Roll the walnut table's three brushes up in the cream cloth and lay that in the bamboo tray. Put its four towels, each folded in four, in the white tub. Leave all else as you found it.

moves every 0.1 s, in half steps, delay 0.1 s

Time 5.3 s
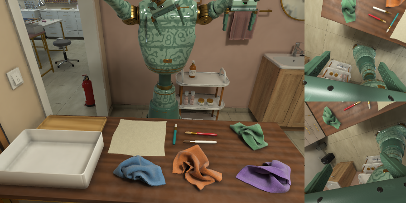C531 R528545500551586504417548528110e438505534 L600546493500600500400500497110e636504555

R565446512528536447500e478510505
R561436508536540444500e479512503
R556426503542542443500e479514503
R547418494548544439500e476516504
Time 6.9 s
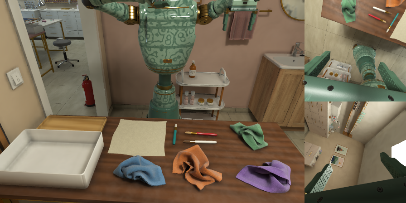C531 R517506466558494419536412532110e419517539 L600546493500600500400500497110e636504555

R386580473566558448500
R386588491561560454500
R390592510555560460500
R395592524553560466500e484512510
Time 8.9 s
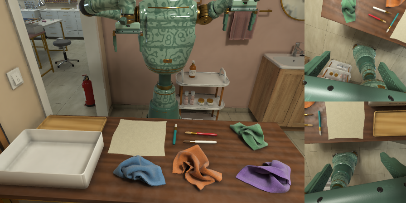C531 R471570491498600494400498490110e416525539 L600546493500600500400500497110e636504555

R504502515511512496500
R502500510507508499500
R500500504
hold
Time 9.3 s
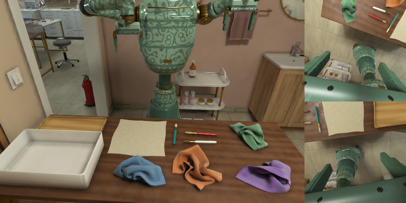C531 R472570493500600500400500497110e416525538 L600546493500600500400500497110e636504555

hold
B501499500
B504496498
B508492496
R496500498501500498500 B513488494
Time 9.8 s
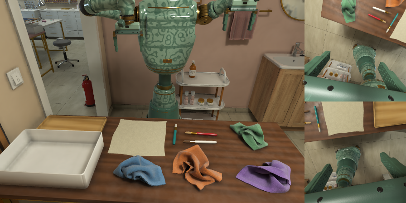C531 R470570492499600500400499497110e414525537 L599546492500600499400500497110e634504553

B517484493
B520481492
B522478491
B524476489
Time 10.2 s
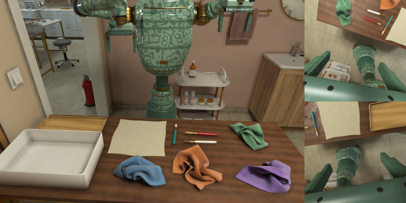C531 R461570485500600500400500499110e405525531 L589546482500600500400500500110e625504542

B525475489
B526475489
B525475489
B524476489
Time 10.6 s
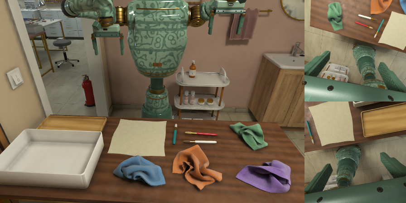C531 R446570476500600500400500502110e392525524 L574546469500600500400500503110e612504527

B522478490
B519481492
B516485493
B512489495
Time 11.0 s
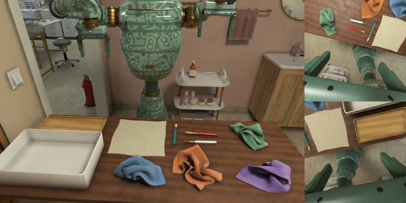C531 R434570469500600500400500505110e382525519 L561546458500600500400500506110e602504516

B508493497
B503496499
hold
hold
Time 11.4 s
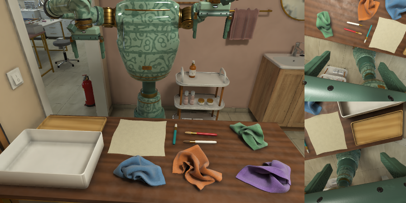C531 R430570467500600500400500506110e379525518 L558546455500600500400500507110e599504514

hold
hold
hold
hold
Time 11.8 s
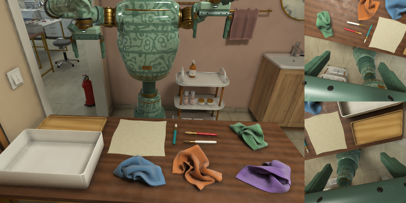C531 R430570467500600500400500506110e379525518 L558546456500600500400500507110e599504514

hold
hold
R500504500 L500504500
R500516500e500508500 L500516500e501516498
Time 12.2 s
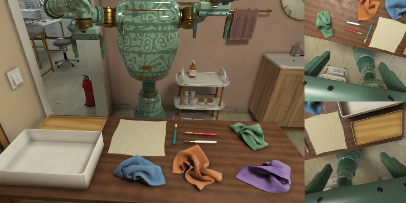C531 R430570467500600500400500506110e379525518 L558546456500600500400500507110e599504514

R500528500e500516500 L500528500e501530498
R500538500e498528499 L500538500e502540496
R500544500e496534498 L500544500e504544496
R500552500e496540498 L500552500e507548495
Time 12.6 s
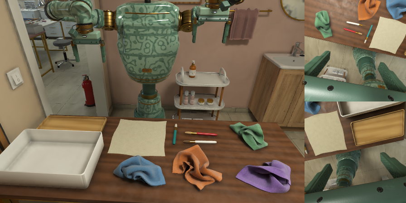C531 R430577467500600500400500506110e379531518 L558553455500600500400500507110e600512513

R500546500e497540496 L500548500e504544496
R500540500e497538496 L500540500e502542496
R499542502e497538496 L500542500e504544496
R499542502e497538496 L501542503e504542496
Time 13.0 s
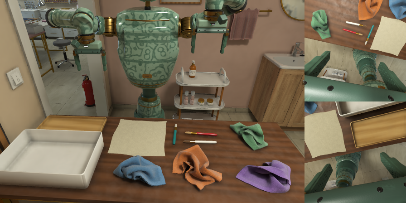C531 R430588467500600500400500506110e378540517 L558563455500600500400500506110e601522512

R500540500e497538496 L501540503e504542496
R502542501e498540495 L500542500e503542495
R500542500e496540494 L500542500e503544495
R500542500e496540494 L500542500e503544495
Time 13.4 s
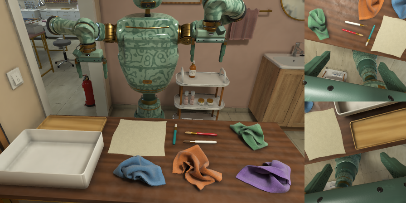C531 R430597467500600500400500506110e377548516 L558573455500600500400500507110e602531511

R499544502e496542494 L499544502e504546493
R499546502e494542495 L499544502e505546494
R499542502e496540494 L502540501e505542494
R501538503e496536494 L502538501e504540496
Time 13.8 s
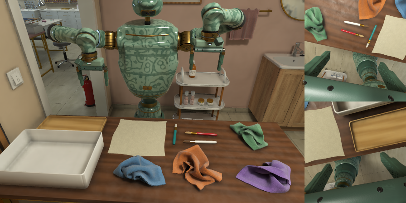C531 R430607467500600500400500506110e376557515 L558583455500600500400500506110e604541510

R501538503e496538494 L501540503e504542496
R499540502e495540493 L499542502e505544494
R500534500e496536494 L499536502e504538496
R501524503e497528496 L501524503e501532498
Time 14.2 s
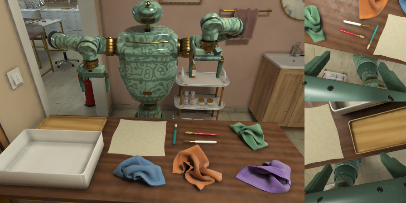C531 R430615467500600500400500506110e375565514 L558591455500600500400500506110e605550509

R500512504 L500512504e500518500
L500500504e500506500
hold
hold
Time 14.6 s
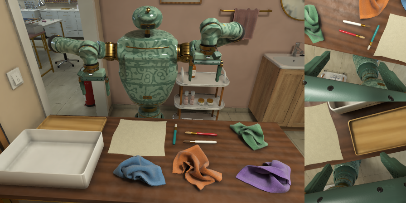C531 R430617467500600500400500506110e375567514 L558593456500600499400500507110e605552510

hold
hold
L501522498500514500494
L503542499500530500488
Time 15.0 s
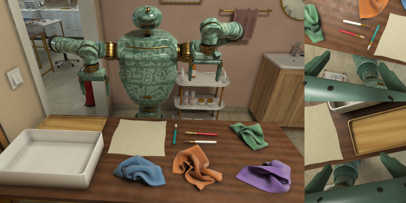C531 R430618467500600500400500506110e375567514 L558594456500600500400500508109e605553509

L506550496500536500500
L506548496500536500495
L504548497500536500500
L504548497500536500494
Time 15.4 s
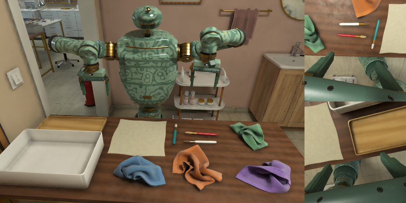C531 R430618467500600500400500506110e375567514 L559604455500600500406500533093e608561507

L504548497500536500500
L505548498500536500494
L505548498499536502500
L504548497499536502494
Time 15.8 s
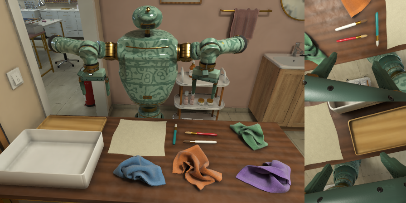C531 R430618467500600500400500506110e375567514 L560615454500600500418500558081e611569505

L504550497500534500500
L504548496500534500494
L504548496500536500500
L505548498500536500494
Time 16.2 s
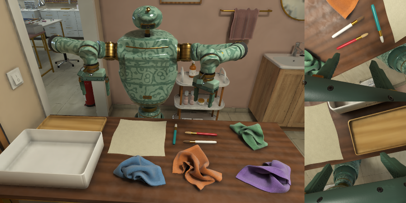C531 R430618467500600500400500506110e375567514 L561625453500600500436500577069e612576504

L505548498500536500500
L504548497500536500495
L504548497500536500500
L504548497499536502494
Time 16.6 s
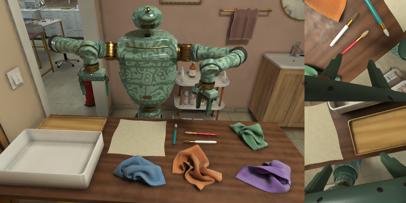C531 R430618467500600500400500506110e375567514 L562636452500600500459500591058e613583503

L505548498499536502500
L505546498498534499494
L504548496498534499500
L504548497500536500494
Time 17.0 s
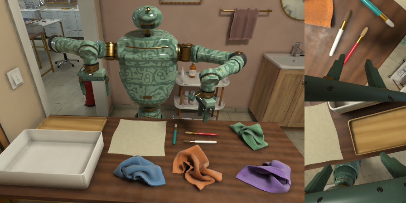C531 R430618467500600500400500506110e375567514 L563647451500600500485500599046e613589503

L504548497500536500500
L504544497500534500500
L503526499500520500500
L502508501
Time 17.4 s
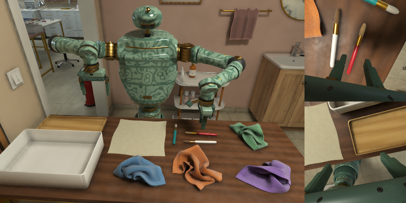C531 R430618467500600500400500506110e375567514 L563656451500600501508499600040e613593503

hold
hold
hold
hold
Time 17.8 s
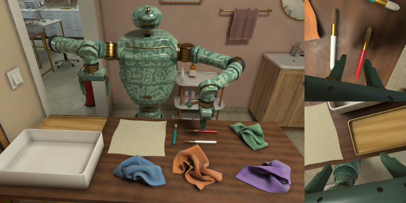C531 R430618467500600500400500506110e375567514 L564657451500600500511500599040e613594503

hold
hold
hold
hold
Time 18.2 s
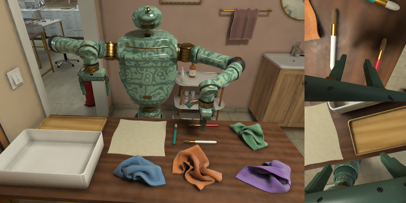C531 R430618467500600500400500506110e375567514 L564657451500600500510500599040e613594503

L511506528500498500500
L524512556500494500503
L528514570500492500500
L528514570500492500500
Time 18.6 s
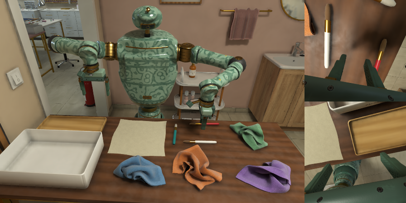C531 R430618467500600500400500506110e375567514 L566658456500600500508500600043e617594508

L527514567500492500500
L524516563500492500500
L515524541
L506534514502498501500
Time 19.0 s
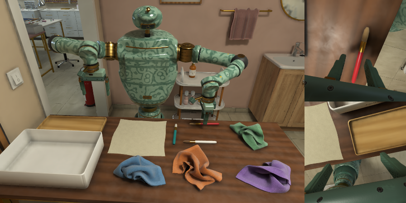C531 R430618467500600500400500506110e375567514 L572662472500600499502501600043e624596521

L500538500
L500534500
L501520503
hold
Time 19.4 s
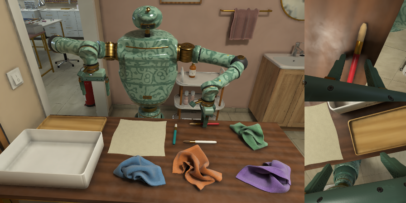C531 R430618467500600500400500506110e375567514 L572669472500600501501499600043e624597520

L500502500
hold
L500502500500500500495
hold
hold
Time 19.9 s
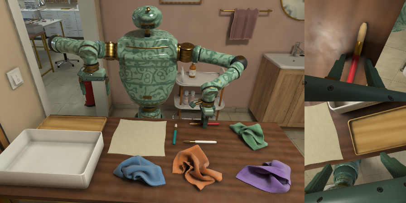C531 R430618467500600500400500506110e375567514 L572670472500600500501500600038e624598520

L499502502500500500495
hold
L499502502502500501495
hold
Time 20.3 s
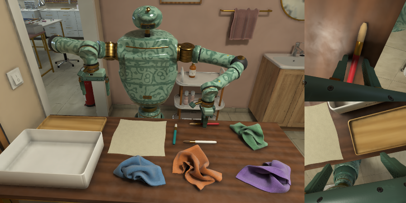C531 R430618467500600500400500506110e375567514 L572670472500600500501500600028e624598520

L500502500500500500495
hold
L499502502500500500495
hold
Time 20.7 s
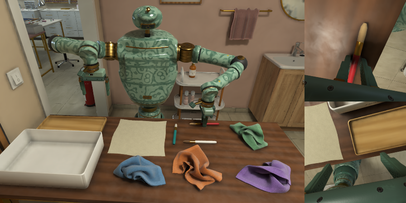C531 R430618467500600500400500506110e375567514 L572670472500600500501500600018e624598520

L499502502502500501495
hold
L500502500500500500496
hold
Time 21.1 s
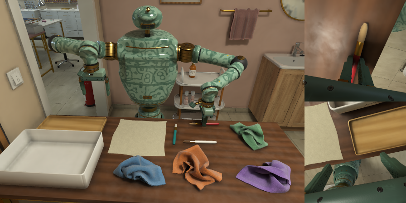C531 R430618467500600500400500506110e375567514 L572670472500600500501500600013e624598520

L499502502500500500496
hold
hold
L496482500
L492464498e498482495
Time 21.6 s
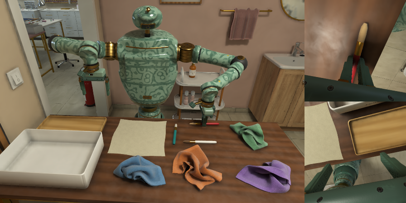C531 R430618467500600500400500506110e375567514 L572669472500600500501500600013e624597520

L488454496
L484456496
L453462495
L421468492
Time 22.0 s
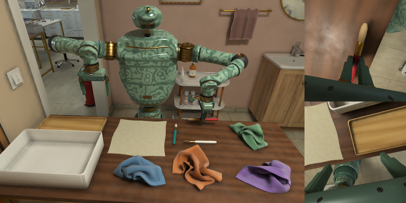C531 R430618467500600500400500506110e375567514 L566660471500600500501500600013e622594517

L405470489
L402472490
L402482494500502500500
L402492496
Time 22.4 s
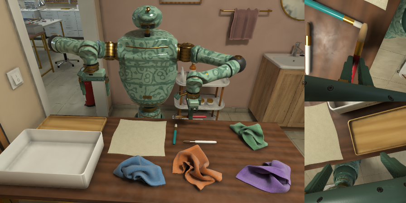C531 R430618467500600500400500506110e375567514 L546654469501600500502500600013e611592500

L402498496499504502500
L401500498
L402500499499502502500
L402498499499504502500
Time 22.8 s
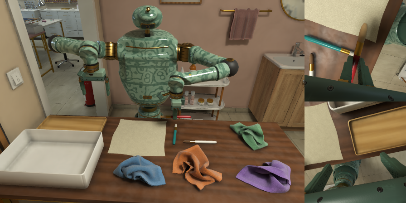C531 R430618467500600500400500506110e375567514 L525654468500600500504500600013e594591487

L402498499
L402500499500502500500
L403500497500504500500
L406500496
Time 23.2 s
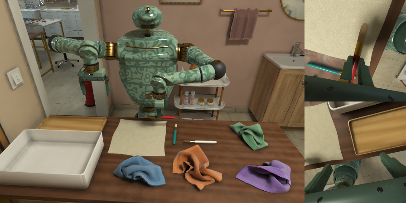C531 R430618467500600500400500506110e375567514 L504654467501600500506500600013e574591478

L420510499
L439522501
L450528502
L454526502
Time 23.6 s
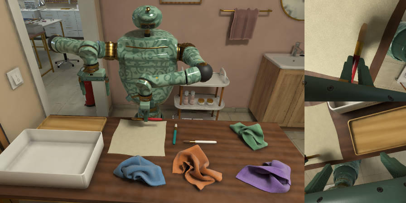C531 R430618467500600500400500506110e375567514 L489658466501600500507500600013e560593476

L470516501
L491506500499500502500
hold
L502498501
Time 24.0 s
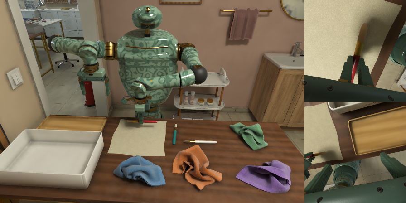C531 R430618467500600500400500506110e375567514 L485660466500600500507500600013e557595476

hold
hold
hold
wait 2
L500510500
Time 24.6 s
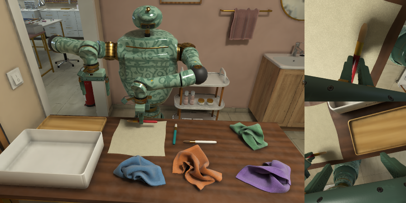C531 R430618467500600500400500506110e375567514 L485660466500600500507500600013e557595476

L499524497
L500532496
L500530496
L499526497
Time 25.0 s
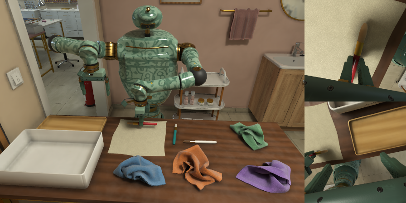C531 R430618467500600500400500506110e375567514 L485666465500600500507500600013e556599476

L500520500
L502510501
L502504501
hold
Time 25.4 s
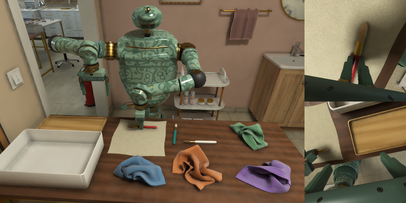C531 R430618467500600500400500506110e375567514 L485669465500600500507500600013e556601476

hold
L499498502500500500511
hold
hold
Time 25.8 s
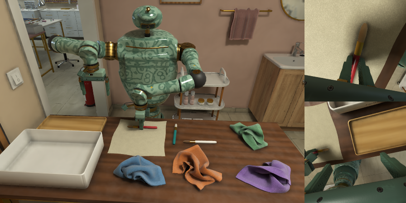C531 R430618467500600500400500506110e375567514 L485669465500600500507500600024e556601476

hold
L502496501
L502480501
L500460500
L500452500
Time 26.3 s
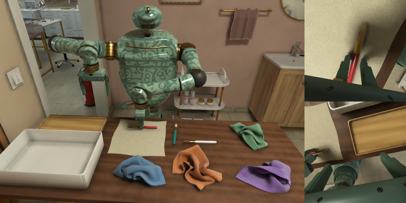C531 R430618467500600500400500506110e375567514 L485665465500600500507500600024e556598476

L500454500
L500470500
hold
hold
